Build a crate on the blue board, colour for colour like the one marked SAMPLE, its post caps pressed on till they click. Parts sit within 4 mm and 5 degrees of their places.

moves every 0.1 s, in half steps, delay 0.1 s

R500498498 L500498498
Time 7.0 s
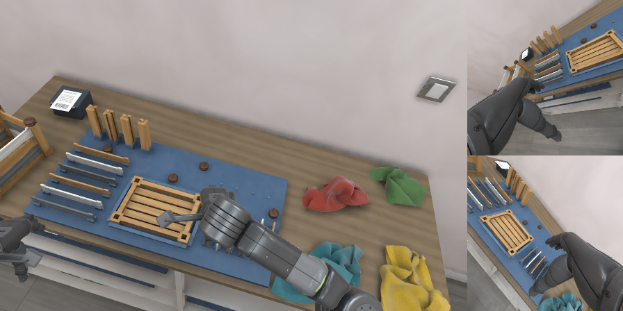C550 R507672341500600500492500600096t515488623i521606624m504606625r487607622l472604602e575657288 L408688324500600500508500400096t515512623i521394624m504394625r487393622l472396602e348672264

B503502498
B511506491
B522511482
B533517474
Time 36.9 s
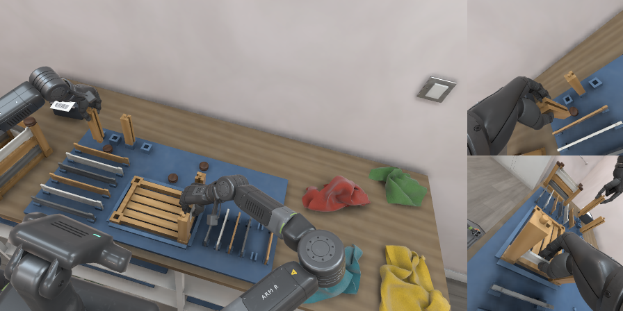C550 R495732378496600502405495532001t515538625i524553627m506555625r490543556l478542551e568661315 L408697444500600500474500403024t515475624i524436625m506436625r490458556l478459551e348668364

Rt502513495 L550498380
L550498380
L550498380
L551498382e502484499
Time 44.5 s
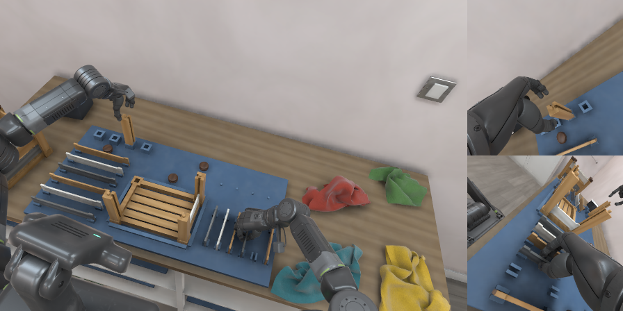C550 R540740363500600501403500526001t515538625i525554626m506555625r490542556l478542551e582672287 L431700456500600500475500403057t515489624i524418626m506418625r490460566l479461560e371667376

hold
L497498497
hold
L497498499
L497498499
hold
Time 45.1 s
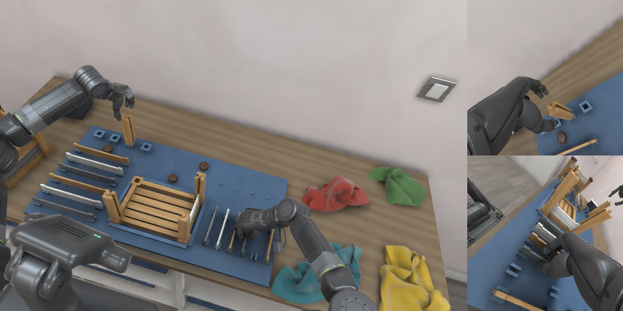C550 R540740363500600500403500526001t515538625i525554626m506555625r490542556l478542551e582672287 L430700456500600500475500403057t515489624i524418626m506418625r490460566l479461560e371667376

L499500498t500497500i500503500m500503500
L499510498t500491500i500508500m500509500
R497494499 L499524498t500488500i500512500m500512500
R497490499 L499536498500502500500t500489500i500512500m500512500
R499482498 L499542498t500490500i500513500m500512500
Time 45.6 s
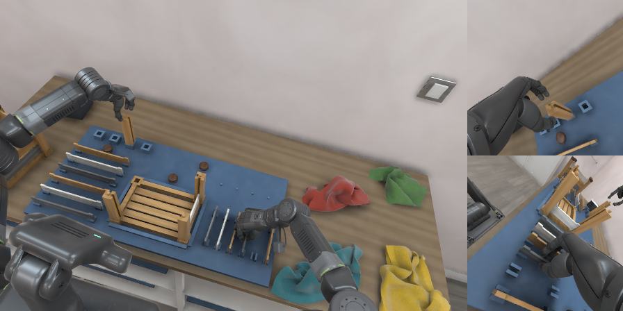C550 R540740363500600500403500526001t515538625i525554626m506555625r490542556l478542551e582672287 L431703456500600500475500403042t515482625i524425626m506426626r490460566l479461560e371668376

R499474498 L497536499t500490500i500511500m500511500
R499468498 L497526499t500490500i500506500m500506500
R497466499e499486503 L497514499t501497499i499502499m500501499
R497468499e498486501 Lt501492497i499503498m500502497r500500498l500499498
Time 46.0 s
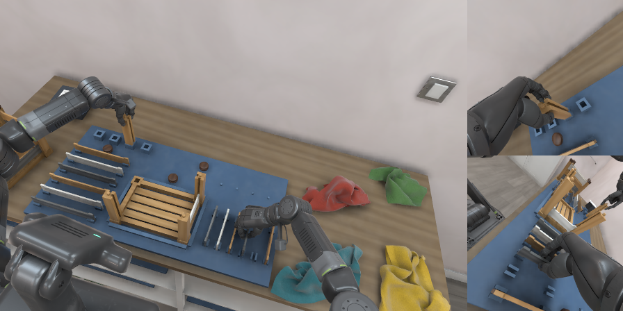C550 R540735363500600501403500526001t515538625i525554626m506555625r490542556l478542551e582671287 L431710456500600500474500404024t514475625i525436626m506436627r490460566l479461560e370672376

R497478499e499492503 Lt502489496i499506498m500505497r500500497l501500497
Re499498503 Lt502488497l501500497
L499498496i499507498m500506498r500500497l501499497
R499498498 Lr500500497l501500497
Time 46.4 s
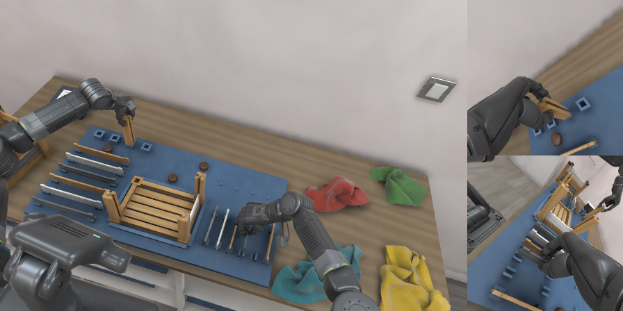C550 R540731363500600500403500525001t515538625i525554626m506555625r490542556l478542551e582669286 L431711456500600500474500404024t515474624i524436626m507435625r490460564l479461557e370672376

R499494498 Lt501488497r500500497l500500498
R499480498 L497496499r500500497l500500498
R497460499 L497490499
R497434499 L499474498r500499497l500499498
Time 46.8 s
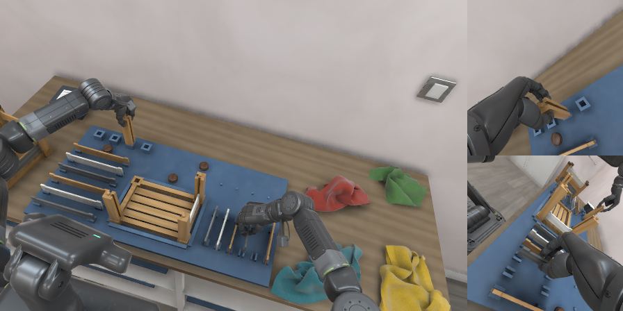C550 R540730363500600500403500526001t515538625i525554626m506555625r490542556l478542551e582669286 L431711456500600500474500403024t515474624i524436625m507436625r490460560l479461554e369672376

R496414500e494470500 L500454496500502500500
R486398503 L503436486500512500500e503470497
R472392506498500501500 L506430472500526500500r499499499l500499499
R447398514499502503500 L512450454500544500500
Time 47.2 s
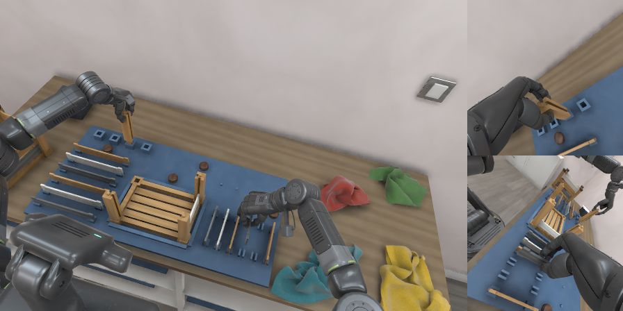C550 R539713364500600501403500526001t515538625i525554626m506555625r490542556l478542551e581664285 L431704455500600499471499404024t515474624i524436625m507436625r491459557l479460552e370669376

R423422521500504500500 L516484440500560500500
R401448532500504500500e470452550 L519498433500568500500m499505499r500499499l500499499
R391472534500504500500 L519498433500568500500
R389488534500504500500 L519498433498568501500
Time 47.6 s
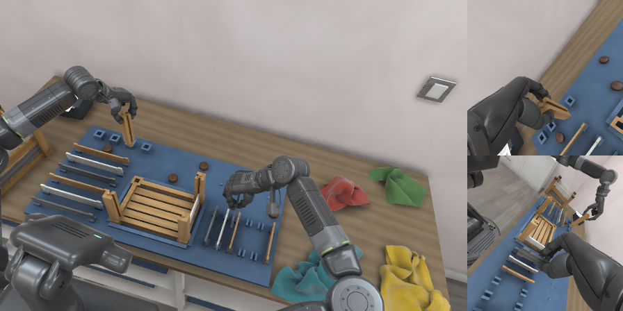C550 R524696368499600500404499527001t515538625i525554626m506555625r490542556l478542551e576655293 L435697444499600500436500423024t515474624i524436625m507436625r490458557l478458551e364669373

R393496533501506502500e458468563 L521498432498568501500
R404502529e459470555 L522498429499570498500
R421506522503504501500 L522496429499570498500
R449516513 L521498432498568501500e516508507
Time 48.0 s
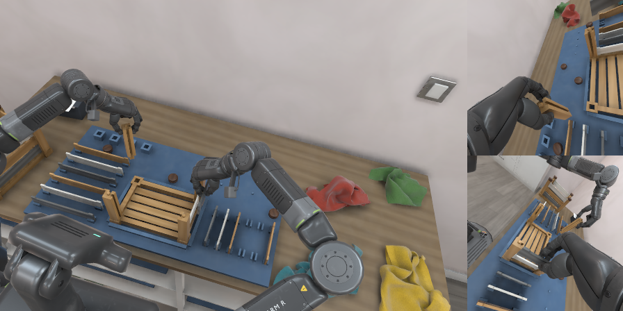C550 R502695376499600500405500531001t515538625i525554626m506555625r490542556l478542551e568647306 L439698430499600501407499464024t515474624i524436625m506436626r490458556l478458551e362673373

R476522505 L523500433498566501500e521506509
R494516500 L521508438498560501500e521512509
L518520448498550501500e518518508
L509528469500532500500e508518503
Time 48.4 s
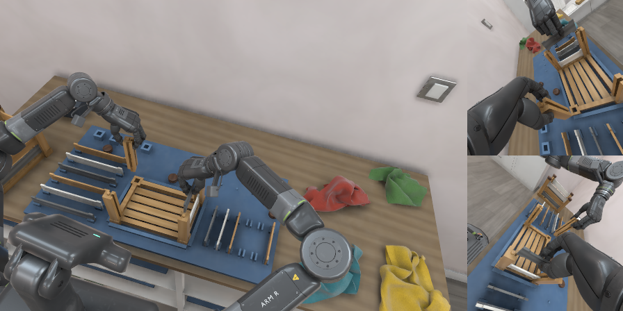C550 R495699378499600500405499532001t515538625i525554626m506555625r490542556l478542551e565647311 L443698416499600501401499511024t515474624i524436625m506436626r490458556l478458551e365675375

L503534486
L500522494
Rt503513496m500495498r500501500
R501498497 L499498498
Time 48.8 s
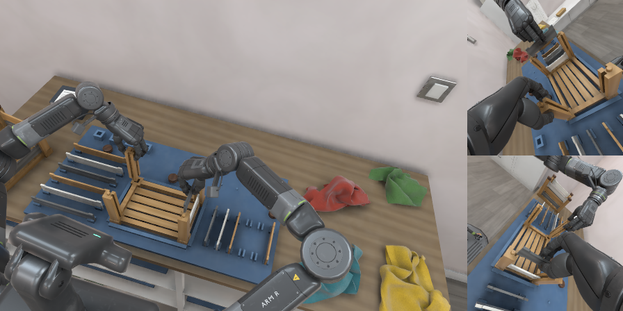C550 R494699378499600501405499532001t515538625i525554626m506555625r490542556l478542551e565647311 L445705412499600501403499525024t515474624i524436625m506436626r490458556l478458551e365678375

hold
hold
L499498498500502500500
hold
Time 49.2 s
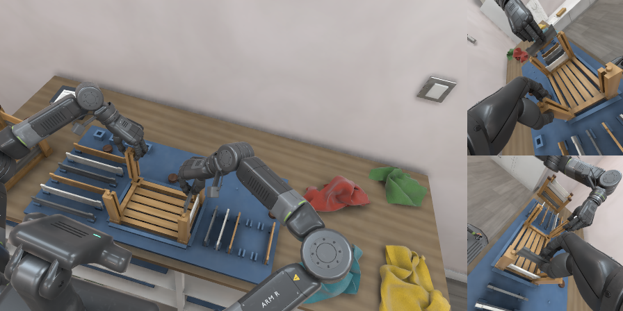C550 R495699378499600501405499532001t515538625i525554626m507555625r490543556l478542551e565647310 L445705412499600501403499525024t515474624i524436625m506436626r490458556l478458551e365678375

hold
hold
R500502496502502499500 L503498497501500497500
R502504495 L503498497502500495500
R503506497502502499500 L500502496
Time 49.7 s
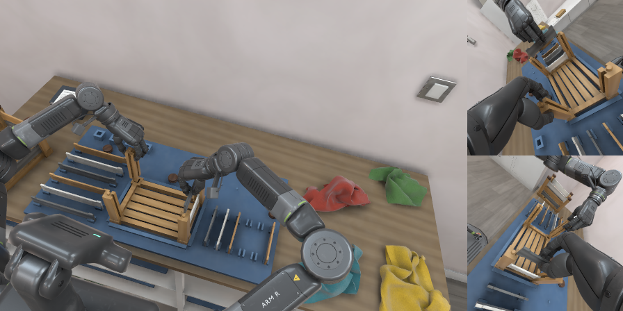C550 R495699378499600501405499532001t515538625i525554626m507556625r490543556l478542551e565647310 L445705412500600501403500526024t515474624i524436625m506436626r490458556l478458551e365679375

R502508499 L499508496
R499512498 L499514498
R499512498 L499516498
L499518498
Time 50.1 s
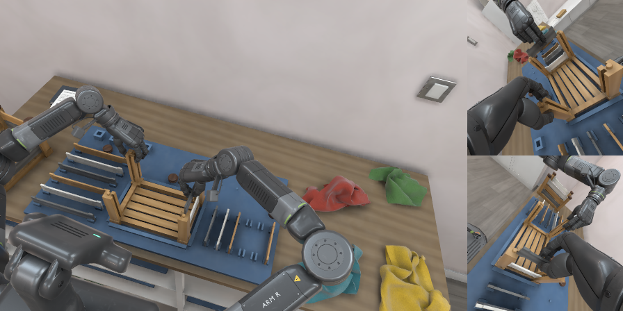C550 R495702378500600502406499533001t515538625i525554626m507556625r490543556l478542551e566648310 L445707412502600501403501526024t515474624i524436625m506436626r490458556l478458551e364680375

L499518498
L501514497
L501508497
hold
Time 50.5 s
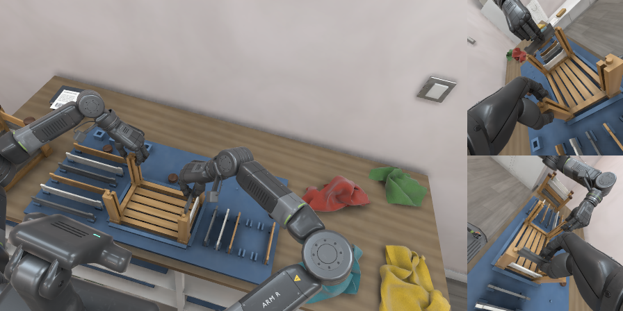C550 R495702378499600502406499533001t515538625i525554626m507556625r490543556l478542551e566648310 L445711412502600501403501526024t515474624i524436625m506436626r490458556l478458551e364682374

hold
L499498498
hold
R499500498 Lt501491498i499505499
R499512498 Lt500497500i500502500m500502500
R499528498502500499500 L499496498t500501500i500499500m500499500
R499548498e503514507 Lt500501500i500499500m500498500
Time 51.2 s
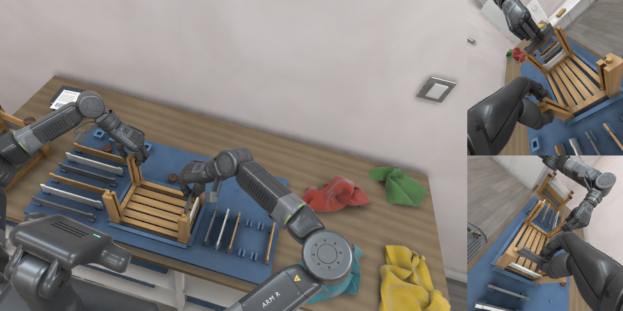C550 R495703378500600502406499533001t515538625i525554626m507556625r490543556l478542551e566649310 L445711412502600501403501526024t515475624i524436626m506436626r490458556l478458551e364683374

R499560498e502516510 L499494498t500501500i500498500m500498500
R499564498 L501478497t500502500i500497500m500497500
R500558496 L499458496t500505500i500493500m500493500r500501501l500501501
R500546496 L487436490500490500500t500506500i500492500m500492500r500503503
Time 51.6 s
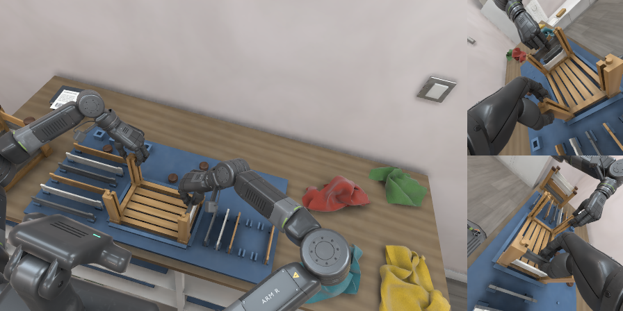C550 R495716378500600502406499533001t515538625i525554626m507556625r490543556l478542551e566652312 L445710412502600501403501526029t514477625i524433626m506433626r490458556l478458551e364682375

R499530498 L472428483500478500500t500504500r500502506l501502505e466464483
R499514498 L446446472500458500500t501500500l501501503
L425476461498442501500l501501506
R499500496 L414494454498436501500r500500502l500501504
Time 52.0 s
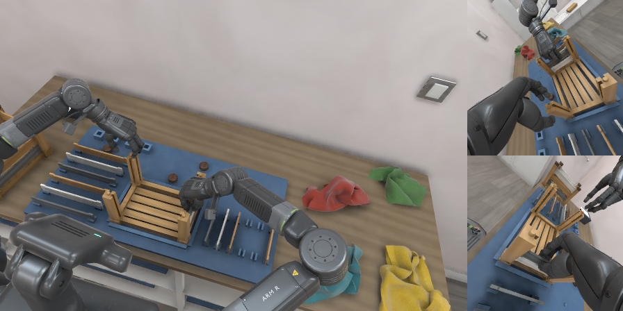C550 R495723378500600503406499533001t515538625i525554626m507556625r490543556l478542551e567656314 L440697409501600502400501510041t515482625i524426626m506425626r490460561l479460555e357676371

L416496455500436500500r500500502l500501504
L419498456498434501500r500500502
L418498455498434501500r500500502
L418498455498434501500r500500502
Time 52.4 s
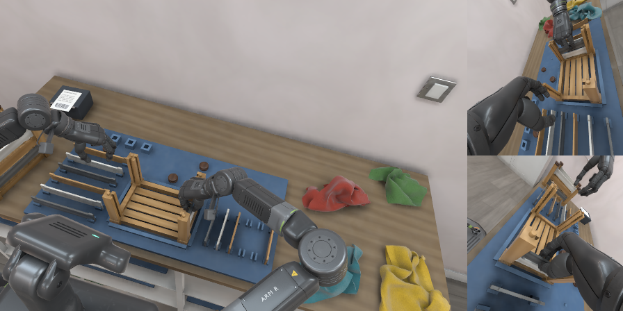C550 R495723378500600503406499533001t515538625i525554626m507556625r490543556l478542551e567656314 L421697400500600502407501462040t515480624i524425626m506425626r490460564l478461559e336676355

L418498455497434499500
L418502455497434499500
L419508456498436501500
L424534459498438501500
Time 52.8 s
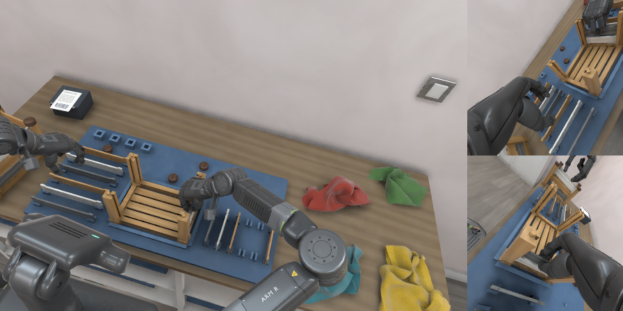C550 R495723378500600503406499533001t515538625i525554626m507556625r490543556l478542551e567656314 L403697390501600501436501423040t515480624i524425626m506425626r490460566l478461559e322677338

L432564462498444501500
L453592473498460501500
L473606485499478503500
L491602493501492502500
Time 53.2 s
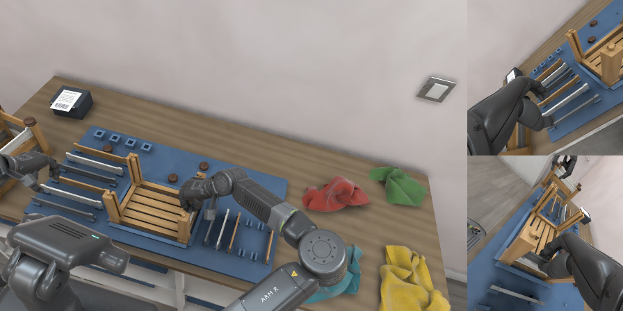C550 R495723378500600503406499533001t515538625i525554626m507556625r490543556l478542551e567656314 L389710383501600500471500404040t515480624i524425626m506425626r490460566l478461559e315680320

L499590496500498500500
L501566497
L501544497
L502520499
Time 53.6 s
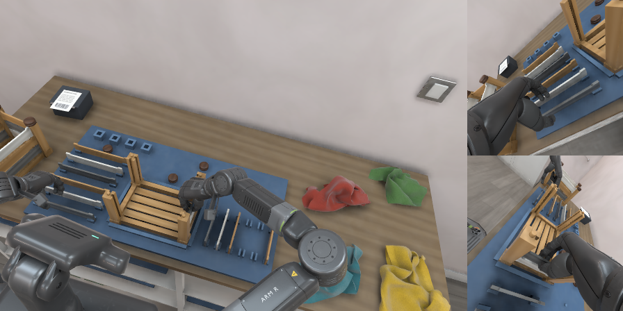C550 R495723378500600502406499533001t515538625i525554626m507556625r490543556l478542551e567656314 L387729382500600499474500403040t515480624i524425626m506425626r490460566l478461559e314681316

hold
hold
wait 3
L504498499
hold
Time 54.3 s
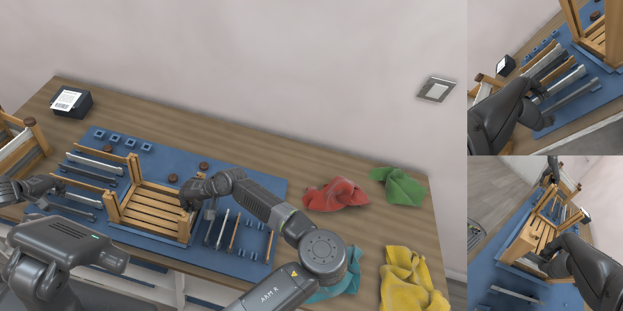C550 R495723378500600502406499533001t515538625i525554626m507556625r490543556l478542551e567656314 L387732382500600500474500403040t515480624i524425626m506425626r490460566l478461559e314681316

Rt503513495m499494497
L502496499
hold
Rt503509497i498495498m500495498 L500500500t500497500i499504500m500504500
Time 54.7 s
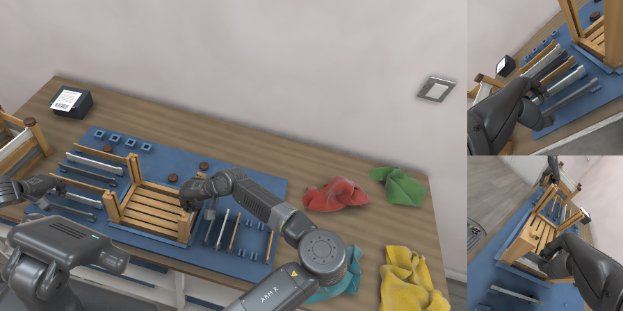C550 R495723377500600502406499533001t515538624i525554626m506555625r490543556l478542551e567656314 L388732382500600500474500403040t515480624i524425626m506425626r490460566l478461559e314681316

R502498499t501503499i499498499m500498499 L500516500t500495500i499506500m500506500
Rt500499500i500501500m500501500 L500530500t500495500i500506500m500506500
Rt500499500i500501500m500502500 L500534500t500495500i500506500m500506500
R500494500t500499500i500502500m500502500 L500528500t500496500i500506500m500506500
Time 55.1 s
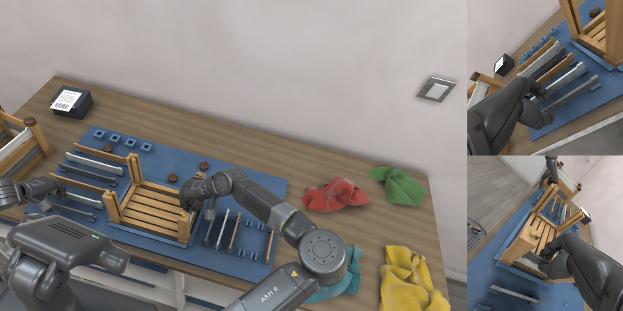C550 R495723378500600502406499533004t515537625i524555626m506556625r490543556l478542551e567656314 L388736382500600500474500403030t515476624i524431626m506431626r490460566l478461559e314681317

R500478500t500498500i500503500m500503500 L501516497t500496500i500506500m500506500
R501458497t500495500i500507500m500505500r500499501l500499501e498480490 Lt500495500i500507500m500507500
R501434497t500492500i500510500m500508500r500500503l500500503e495470487 Lt500495500i500507500m500507500
R504414499t500494500m500506500r500498506l500499504e496470484 Lt499495500i500507499m500507499
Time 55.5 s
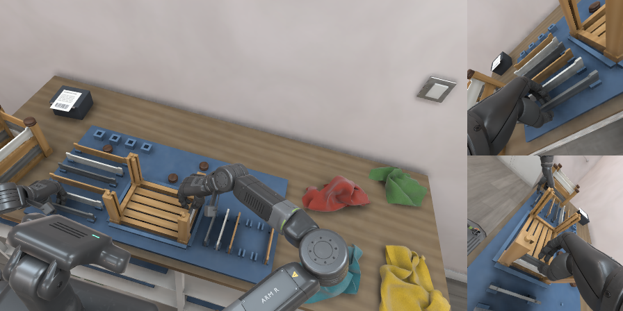C550 R495717378500600502406499533012t515533625i524560626m506561625r490542557l478541551e567654313 L388740382500600500474500403016t516470625i524439626m506439626r490460566l478461559e314681317

R519404495i499504500r500499503l501497504e501472476 Lt499495500i500507499m500507499
R542408486500498500500r500497504l501498505e512480463 Lt500495500i500506500m500506500
R576440475498496501500r500498504e528502451 Lt500495500i500505500m500505500
R603474467e540524442 Lt500498499i500501499m500501499
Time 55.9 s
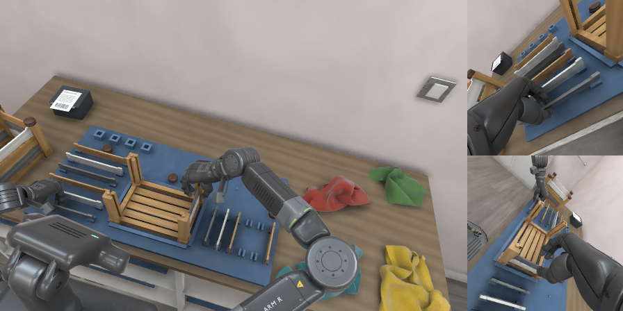C550 R501698376500600503405499532022t515529625i524566626m506566625r490540562l478539557e567648307 L387740382500600500474500403004t515465625i524446626m506446626r490460566l478461559e314681317

R617494463497496499500l500500502e541530435 Lt501494498i499502498m500503498r500500499
R617500463497496499500r500501501e534530439 Lt501489496i498504498m500504497r500500497l501500497
R615500464497496499500r500501501e530532443 Lt501488496i498505498m500506497
R615500464497496499500r500501501l501500500e525534449 Lr500500497
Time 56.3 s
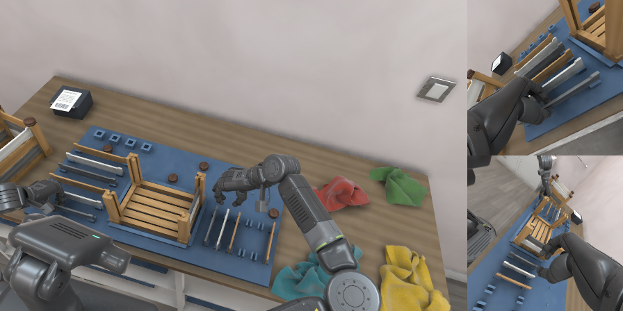C550 R525697368499600502405499530022t515528625i523566626m506566625r490540565l478539560e576654294 L388740382500600500474500403002t515464624i523446625m507447625r490460564l479461558e314681317

R615506464497496499500e520528452 Li499506498r500500497l501499497
R613518465497496499500
R602542469 Lr500500497
R584570474499496498500 Lm499507497r500499497l500500498
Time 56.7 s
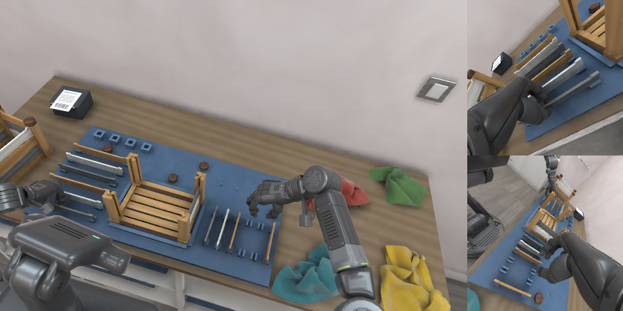C550 R549699361499600501404499527022t515528625i523566626m506566625r490540566l479539559e581661283 L388740382500600500474500403002t515463624i524447625m507447625r490460561l479460555e314681317

R559596481
R532606490e506530489 Lr500499498l500500498
R513600495e504520499
R503584497
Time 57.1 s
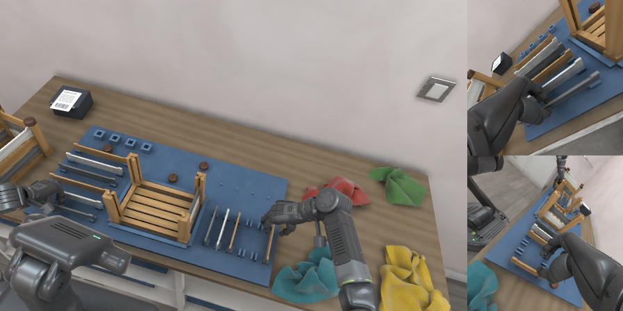C550 R560720358500600500403500526022t515528625i523566626m506566625r490540566l479539559e583669279 L388740382500600500474500403002t515464624i524447625m507447626r490459558l479460552e314681317

R499564498 Lr499499499l500499499
R499544498
R500520500500500500500
Lr500499499l500499499
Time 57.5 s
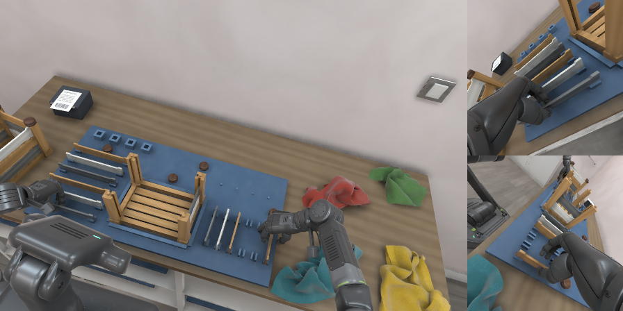C550 R560732357500600500403500526022t515528625i523566626m506566625r490540566l479539559e583672279 L388740382500600500474500403002t515464624i524447625m507447626r490458557l478459551e314681317

hold
hold
hold
R498514501t500503500i500495500m500497500
R498528501t500506500i500493500m500495500 L498496501
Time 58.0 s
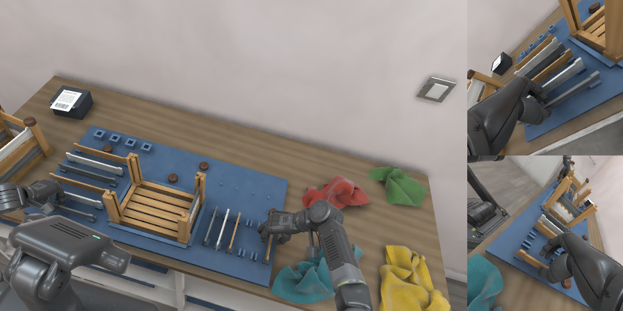C550 R560733358500600500403500526022t515528625i523566626m506565625r490540566l479539559e583673280 L388740382500600500474500403002t515464624i524447625m507447626r490458556l478458551e314681317

R498534501i500493499m500495500 L498490501
R500528500t500505500i500493499m500495500 L499484498
R499516498t500505500i500494500m500495500 L499476498
Rt500505500i500495500m500495500 L499468498
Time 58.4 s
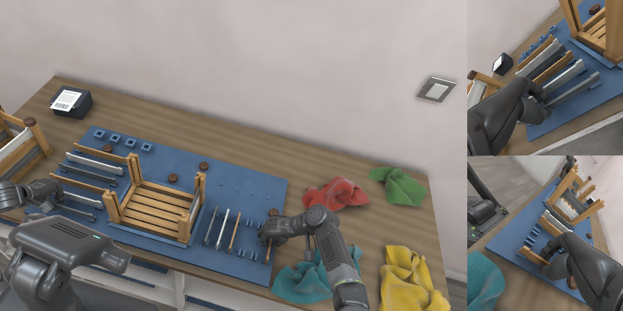C550 R560739358500600500403500526008t515535625i524557625m506559625r490540566l479539559e583674281 L388738382500600500474500403002t515464624i524447625m507447626r490458556l478458551e314681317

Rt500505500i500495500m500495500 L499466498
Rt500500499i500499500m500495500 L500468500
Rt500503499i500497499m500499500 L500480500
Rt501508497i499495498m500498498r500500499l500500499
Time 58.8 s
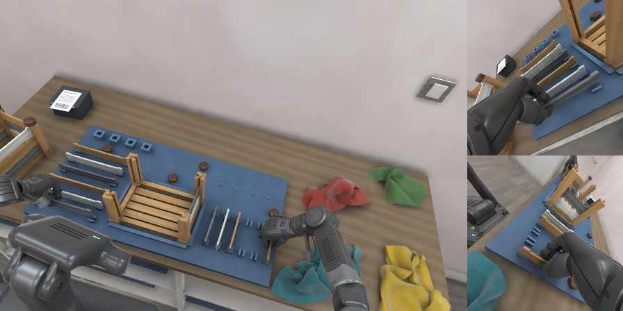C550 R559740358500600500403500526004t515536625i524554626m507554626r490540566l479539559e583674281 L387731382500600500474500403002t515464624i524447625m507447625r490458556l478458551e314681316

Rt501514496i499494497m499497497r500500497l500500497 L500498500
Rt501515495i498493497m499495497 L500498500
Rt501513496r500500497
Rr500500497l501501498
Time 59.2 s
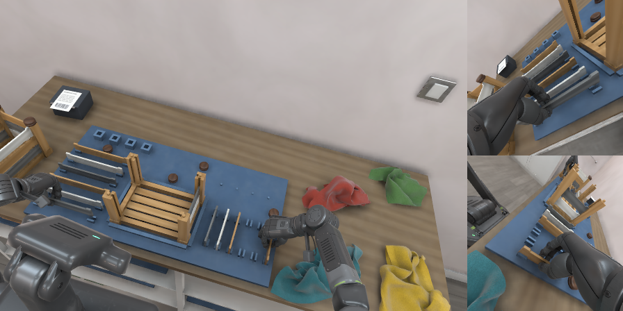C550 R559740358500600500403500526001t515538624i524554626m506555625r490540563l479539557e583674281 L388731382500600500474500403002t515464624i524447625m507447625r490458556l478458551e314681316

Rl501501498
Rr500500497l501501498 L498500501
Rl500500498
Ri498492497r500501497l500500498
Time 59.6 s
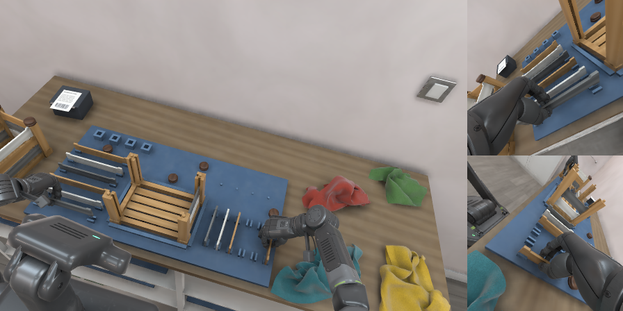C550 R559740358500600500403500526001t515538624i524554626m506555625r490540560l479540554e583674281 L387731382500600500474500403002t515464624i524447625m507447625r490458556l478458551e314681316

hold
Rr500501498l500501498
R500498500 L499490498
L499472498
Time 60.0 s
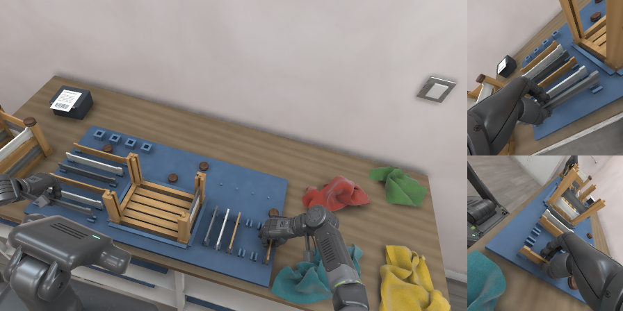C550 R559740358500600500403500526001t515538624i524554626m506555625r490541557l478541552e583674281 L387731382500600500474500403002t515464624i524447625m507447625r490458556l478458551e314681316

R500492500r500501499l500501499 L500446500
R500486500 L500424500t502490497m499507496r500499500
R500480500 L504406499499500498500
R500474500499500498500r499501499 L507392497499500496500
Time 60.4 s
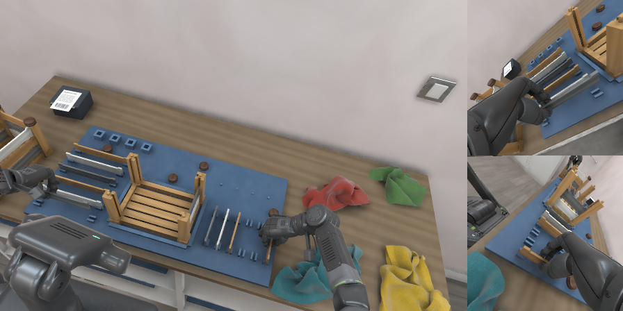C550 R559738358500600500403500526001t515538624i524554626m506555625r490542556l478542551e583674281 L387718382500600500474500403002t515464624i524447625m507447625r490457556l478458551e314681316

R500466500 L526390496
R500464500 L557406491
R500474500 L587434486
R500488500 L607466482499502498500e566474620
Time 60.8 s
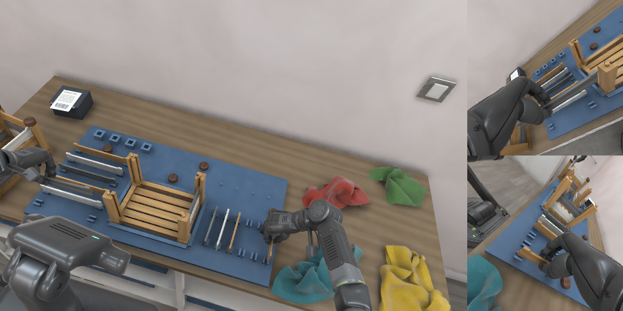C550 R560731358501600500403501526001t514538624i524554626m506555625r490543556l478542551e583673280 L396697381502600500475500403002t516464624i524447625m507448625r490457556l478458551e318679329

L615488481e578466613
L617496480
L618498478
L616498479
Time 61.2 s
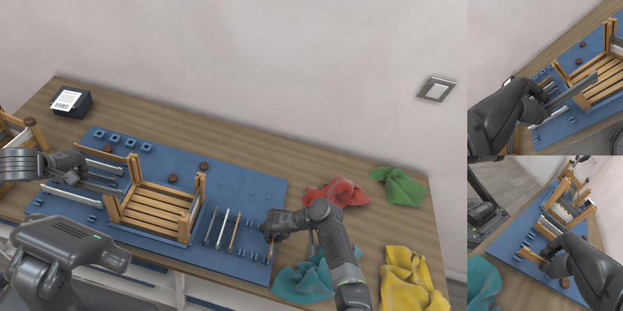C550 R560731358501600500403501526001t514538624i524554626m506555625r490543556l478542551e583673280 L421695377502600499474500404002t516464624i524447625m507448625r490457556l478458551e335673354

L616498479e624460576
L618498478e619444557
L607500478t500490497e610448539
L591500480e592454522
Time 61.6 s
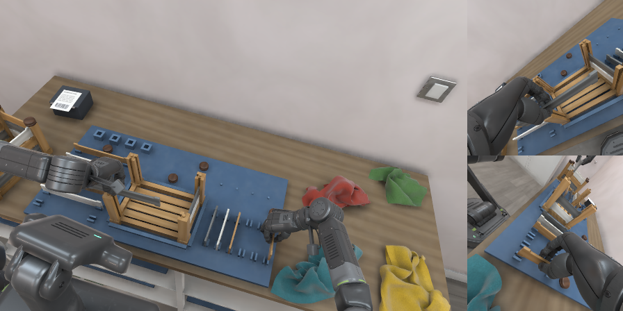C550 R560731358501600499403501526001t514538624i524554626m506555625r490543556l478542551e583673280 L446695373502600499474500403002t516464624i524447625m507448625r490457556l478458551e360664371

L566506487e568464510
L536518493e537488507
L511520496499502498500e515506505
L499510498e503504501
